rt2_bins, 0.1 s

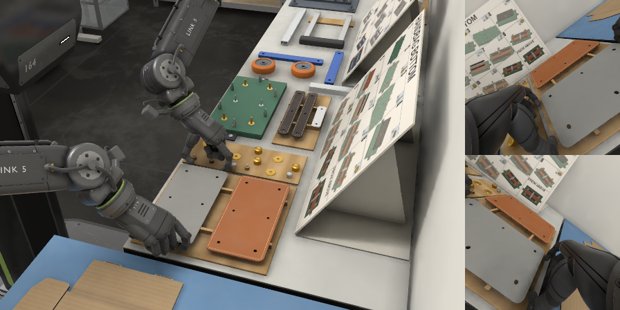R 476 -259 13, 0 14 -99, 100 0 0, 39, tips 12 4 96, 13 75 97, 5 37 63, -8 34 55, -18 33 50. L 474 -41 14, -1 -14 -99, -100 -1 1, 39, tips 13 -4 96, 13 -75 97, 6 -37 63, -8 -34 55, -18 -33 50. Base. Camera 794 -787 663, -27 75 -61, 95 32 -2

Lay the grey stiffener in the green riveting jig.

0 128 130 128 128 128 128 132 128 128 128 128 128 128 128 128 128 128 128 128 128 128 128 128 127 128 128 128 128 133 128 128 128 128 128 128 128 128 128 128 128 128 128 128 128 128 128 128
